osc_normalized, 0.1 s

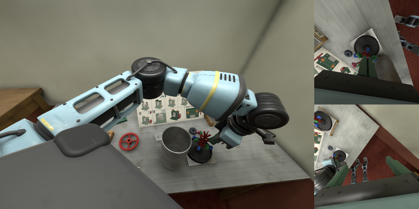R 535 -257 384, 0 0 -100, 0 -100 0, 110. L 484 -3 138, 2 25 -97, -100 7 0, 3. Base. Head 36 41. Camera 171 50 523, 61 44 -66, 59 -81 0

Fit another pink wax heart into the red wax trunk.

[0.000, 0.000, 0.000, 0.000, 0.000, 0.000, -1.00, 0.000, 0.000, 0.000, 0.000, 0.000, 0.000, 1.00, 0.000, 0.000, 0.000, 0.000, 0.000]
